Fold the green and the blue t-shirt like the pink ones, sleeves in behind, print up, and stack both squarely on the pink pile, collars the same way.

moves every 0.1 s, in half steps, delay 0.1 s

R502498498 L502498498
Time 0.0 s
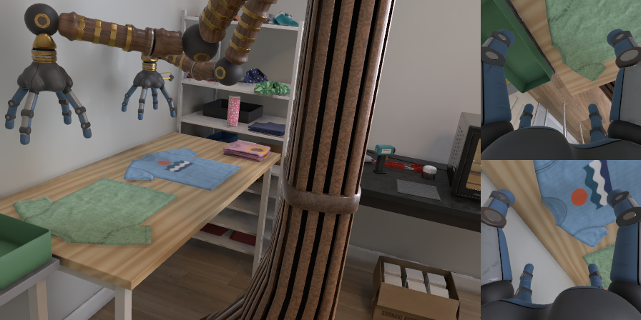C519 R405608703500600500490500400196t500390679i609500679m500609679r391500679e491549644 L372586530500600500510500600195t500610679i610500679m500390679r390500679e471522563

R504494498500504500500
R506488500500512500500
R508486500500516500500
R508484500500518500500
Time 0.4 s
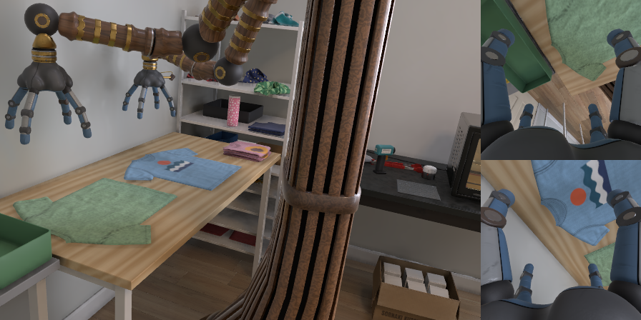C519 R406607704500600500486500401196t500390679i609500679m500609679r391500679e491549644 L372586530500600500510500600195t500610679i610500679m500390679r390500679e470522563

R508484500500520500500
R510482502500522500500
R510480502500524500500
R510480502500526500500
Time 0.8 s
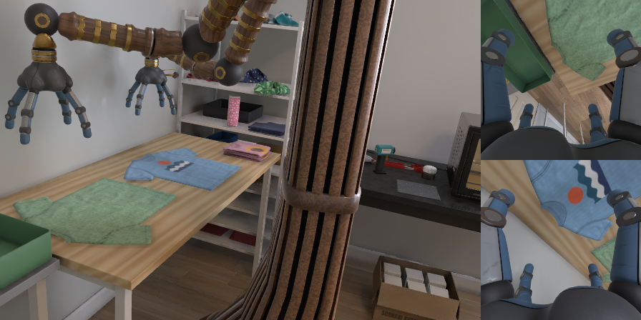C519 R408603705500600500469500405196t500390679i609500679m500609679r391500679e491550644 L372586530500600500510500600195t500610679i610500679m500390679r390500679e470522563

R510480502500528500500
R512478504500528500500
R512476504500528500500
R512476502500530500500
